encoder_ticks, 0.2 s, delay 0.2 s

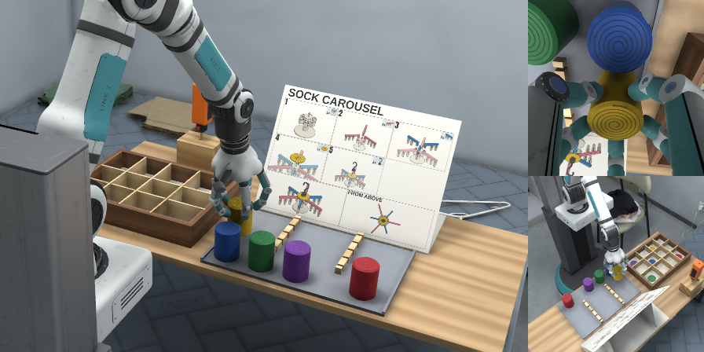R joints 14 19 120 0 30 -52, 538 -117 430, 18 -4 -98, 77 62 12, 49, tips 0 -34 146, 32 -11 146, 19 25 146, -19 26 146, -31 -10 146. Torso joints 600. Camera -841 -644 1257, 84 29 -46, 35 -93 6
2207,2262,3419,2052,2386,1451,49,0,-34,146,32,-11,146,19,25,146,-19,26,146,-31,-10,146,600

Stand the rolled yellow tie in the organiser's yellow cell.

2207,2194,3400,2051,2474,1452,34,0,-26,143,20,-7,143,12,16,142,-12,16,142,-20,-6,142,600
